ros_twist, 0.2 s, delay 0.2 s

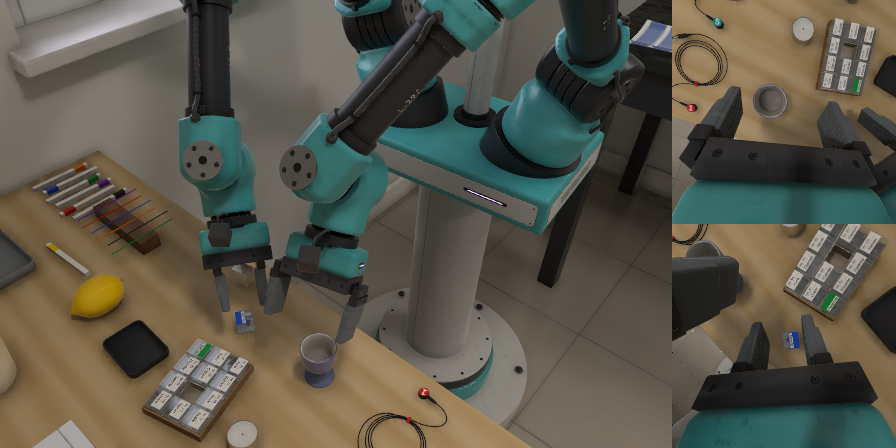R 646 -12 69, 42 51 -75, 78 -63 1, 42. L 639 104 105, 58 11 -81, 18 -98 0, 94. Camera 1022 447 709, -60 -46 -65, -61 79 -1

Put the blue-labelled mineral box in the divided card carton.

right_twist: {linear: {x: 0.000, y: -0.005, z: -0.025}, angular: {x: 0.00, y: 0.00, z: 0.00}}
right_gripper: {position: 0.042}
left_twist: {linear: {x: 0.000, y: 0.000, z: 0.000}, angular: {x: 0.00, y: 0.00, z: 0.00}}
left_gripper: {position: 0.094}
